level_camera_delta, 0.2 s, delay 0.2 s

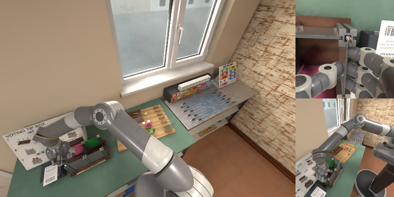R -541 818 277, -10 99 -5, -87 -12 -47, 0, tips 0 -12 175, 30 10 178, 0 10 178, -30 10 178. Base. Camera 963, 0 70 71, 100 0 0

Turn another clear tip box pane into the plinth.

R500501500500500500510t500493500i500507500m500507500r500507500
